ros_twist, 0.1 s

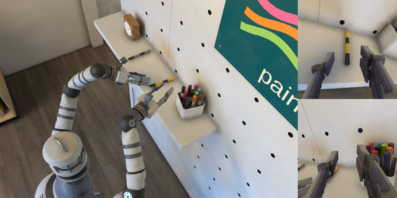R 524 29 1407, 93 36 -8, 34 -92 -18, 36. L 519 207 1294, 85 -30 -43, -13 -92 38, 50. Camera 118 -564 2330, 28 51 -81, 87 -49 0

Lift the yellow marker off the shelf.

right_twist: {linear: {x: 0.000, y: 0.000, z: 0.000}, angular: {x: 0.00, y: 0.00, z: 0.00}}
right_gripper: {position: 0.036}
left_twist: {linear: {x: 0.049, y: -0.017, z: -0.030}, angular: {x: -0.02, y: 0.31, z: -0.18}}
left_gripper: {position: 0.026}
